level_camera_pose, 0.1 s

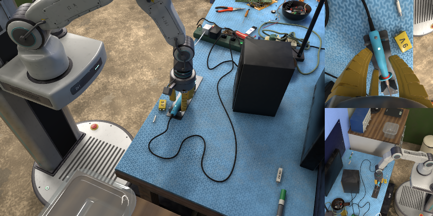R 39 759 685, -1 100 0, -91 -1 41, 49. Camera 785, -3 76 65, 100 4 0
R510690421499600500409499541049

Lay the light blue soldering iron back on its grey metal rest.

R510688421499600500409499541048
